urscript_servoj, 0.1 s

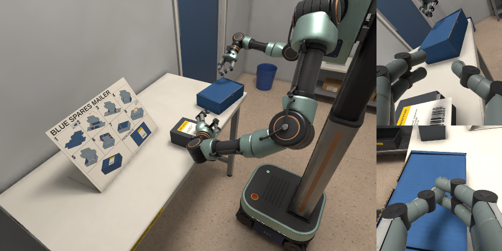R joints 18 5 75 67 -95 1, 509 -67 146, -4 88 -47, 100 5 0, 0, tips 0 -1 144, 12 3 146, -12 3 145. L joints -20 44 79 136 -76 -65, 365 310 133, 35 -93 -14, -77 -20 -61, 30, tips 0 24 145, 12 -23 147, -12 -23 146. Torso joints 810. Base. Camera -32 981 750, 47 -60 -64, -82 -57 -6
servoj([0.3228, 0.0850, 1.3142, 1.1647, -1.6595, 0.0245]) # right
rq_move(255) # right
set_thumb([0.000, -0.001, 0.144]) # right
set_index([0.012, 0.003, 0.146]) # right
set_middle([-0.012, 0.003, 0.145]) # right
servoj([-0.3523, 0.7738, 1.3728, 2.3754, -1.3233, -1.1330]) # left
rq_move(194) # left
set_thumb([0.000, 0.024, 0.145]) # left
set_index([0.012, -0.023, 0.147]) # left
set_middle([-0.012, -0.023, 0.146]) # left
set_torso([0.810])
set_base([0.000, 0.000, 0.0000])

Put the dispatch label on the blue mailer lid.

servoj([0.3222, 0.0850, 1.3151, 1.1645, -1.6595, 0.0249]) # right
set_thumb([0.000, -0.003, 0.144]) # right
set_index([0.012, 0.004, 0.146]) # right
set_middle([-0.012, 0.004, 0.145]) # right
servoj([-0.3505, 0.7655, 1.2969, 2.4367, -1.3403, -1.3535]) # left
set_thumb([0.000, 0.023, 0.145]) # left
set_middle([-0.012, -0.023, 0.147]) # left
set_base([0.000, 0.000, -0.0001])
